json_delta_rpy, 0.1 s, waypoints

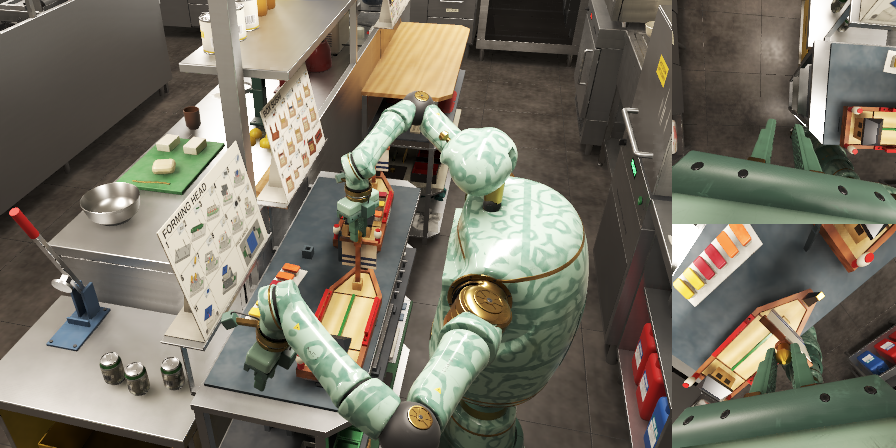R 376 -167 1125, 1 -1 -100, -50 -87 1, 20. L 424 398 1177, 25 -5 -97, -18 -98 0, 24. Base. Camera 69 1137 2081, 22 -79 -57, -97 -26 -2

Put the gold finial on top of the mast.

{"right": {"position": {"x": 0.0, "y": 1.0, "z": -0.4}, "rotation": {"roll": -0.3, "pitch": -0.1, "yaw": 0.0}, "grip": 0.33}, "left": {"position": {"x": 0.5, "y": 0.1, "z": -0.4}, "rotation": {"roll": -0.1, "pitch": 0.2, "yaw": -0.4}}, "base": {"forward": 0.1, "left": -0.3, "turn_left": 0.0}}
